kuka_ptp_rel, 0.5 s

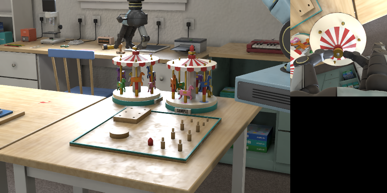R joints 17 48 30 71 -24 66 19, 877 0 242, 1 1 -100, 100 -8 1, 26, tips 0 -27 158, 30 109 169, 0 22 160, -30 100 174. Torso joints 482. Base. Camera -646 1410 575, 70 -67 -26, -70 -72 -1

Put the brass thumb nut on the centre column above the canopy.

PTP_REL {A1 -6.10, A2 -1.62, A3 -10.81, A4 -0.48, A5 7.70, A6 -0.84, A7 44.53}
GRIP(11.0)
